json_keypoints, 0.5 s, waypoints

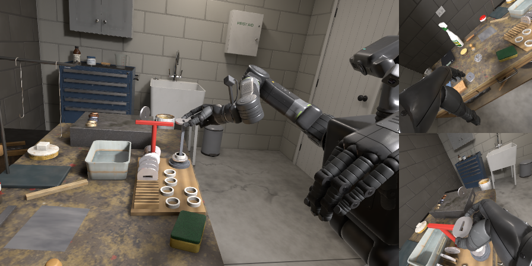R 546 -276 173, 87 -1 -49, -1 -100 1, 36, tips 15 12 124, 15 81 125, 7 45 63, -10 43 56, -22 42 50. L 381 281 238, 0 0 -100, -100 0 0, 96, tips 15 12 123, 21 -106 124, 4 -106 125, -13 -107 122, -28 -104 102. Base. Camera 657 542 411, -19 -93 -32, -98 16 12
{"right": {"points": [441.2, -274.3, 232.4, 545.7, -247.8, 172.8, 545.4, -303.7, 173.5], "thumb": [14.7, 12.1, 124.4], "index": [14.7, 81.2, 125.5], "middle": [6.6, 44.7, 63.2], "ring": [-10.2, 42.7, 56.1], "little": [-22.0, 41.8, 50.5]}, "left": {"points": [380.8, 281.4, 357.6, 322.6, 281.3, 237.7, 438.6, 281.1, 237.6], "thumb": [15.0, 12.0, 123.1], "index": [21.1, -105.6, 124.2], "middle": [4.0, -106.2, 125.3], "ring": [-12.6, -106.9, 121.5], "little": [-28.1, -104.4, 102.2]}, "base": [0.0, 0.0, 0.000]}

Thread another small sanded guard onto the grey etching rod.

{"right": {"points": [440.7, -273.1, 215.3, 545.6, -255.3, 156.2, 544.9, -296.1, 156.8], "thumb": [16.3, 30.7, 121.7], "index": [16.7, 63.2, 123.1], "middle": [6.6, 44.8, 63.1], "ring": [-10.6, 42.1, 55.7], "little": [-21.6, 41.9, 50.3]}, "left": {"points": [380.8, 281.5, 357.8, 322.8, 281.4, 237.8, 438.8, 281.2, 237.7]}, "base": [0.0, -0.1, 0.000]}
